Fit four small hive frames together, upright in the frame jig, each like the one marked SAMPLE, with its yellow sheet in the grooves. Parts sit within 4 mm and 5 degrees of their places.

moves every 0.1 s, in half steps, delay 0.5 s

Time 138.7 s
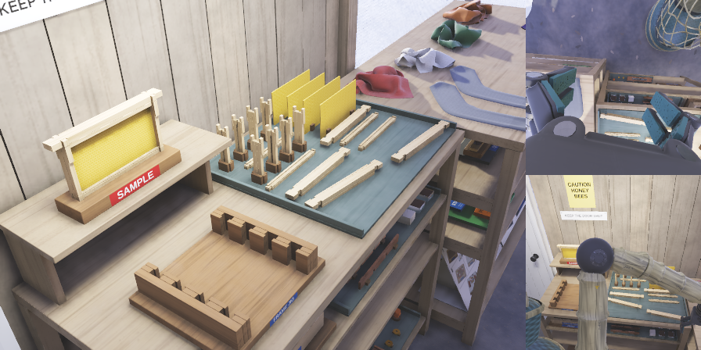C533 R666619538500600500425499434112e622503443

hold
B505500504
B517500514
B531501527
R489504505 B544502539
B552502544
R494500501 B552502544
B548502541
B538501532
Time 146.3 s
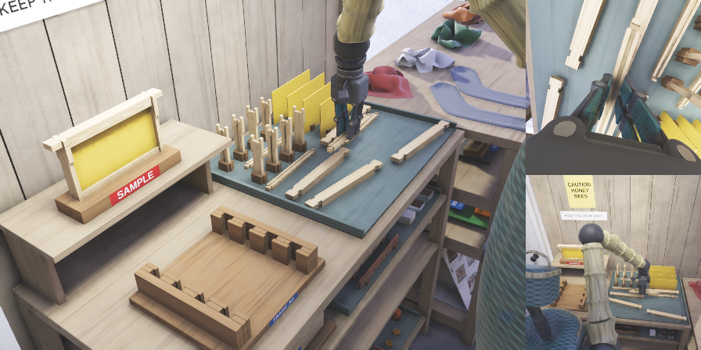C533 R540663547501600501419500558017e557519463

R426488417e519484487
R427488419e519486498
R427488419499498503500e514490498
R426488417e506494493
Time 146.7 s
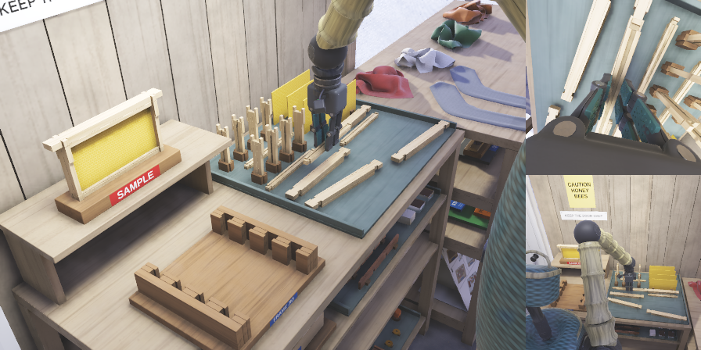C533 R525661529501600501419500559017e562513457

R428488416e503498497
R426488417e503500507
R427488419e497504503
R430488420496500502500e493506505
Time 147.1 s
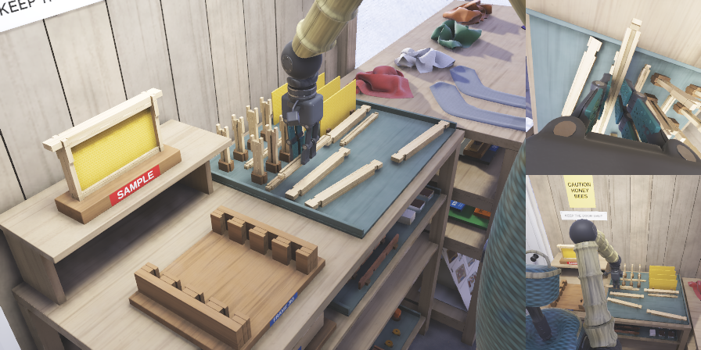C533 R509658511501600501419500558017e565510453

R428488416e489508509
R428488416e484512509
R429490418e482516514
R429490418e479520512
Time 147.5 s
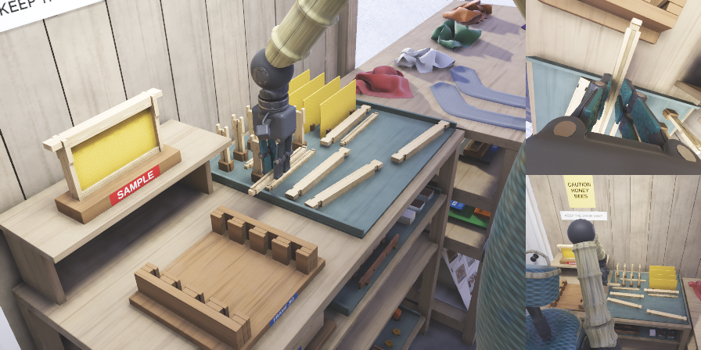C533 R493656493501600502418500558017e565510452

R427492419e473524508
R429498418e466530508
R430504420e463536521
R437512427e461538515
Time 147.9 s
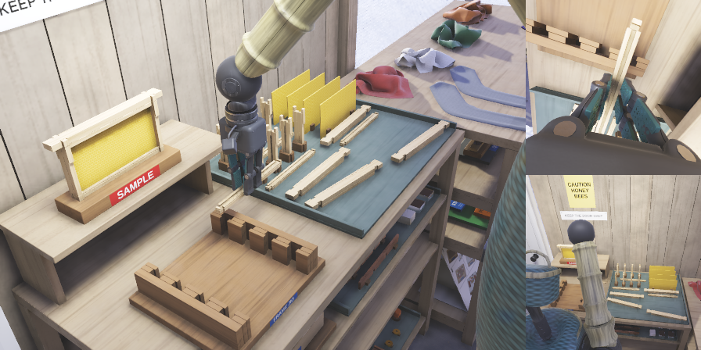C533 R478653475501600501419500558017e561513453

R456526450e462536504
R476538471e469532509
R490538487e480526520
R497530499e487518521
